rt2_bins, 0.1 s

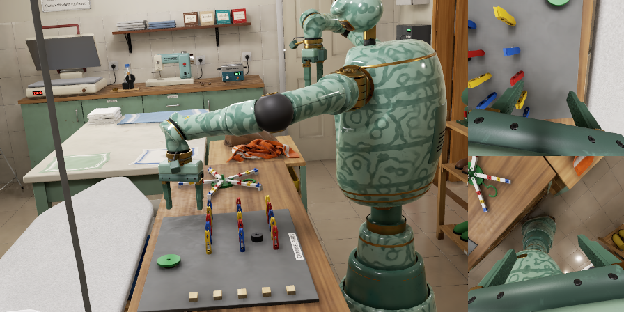R 299 -159 329, 0 0 -100, 0 -100 0, 110. L 414 539 98, -1 0 -100, 97 23 -1, 78. Base. Camera -384 1638 598, 48 -84 -27, -87 -48 -7

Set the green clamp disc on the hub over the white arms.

0 128 128 128 128 128 128 0 121 149 127 128 128 128 73 128 128 128
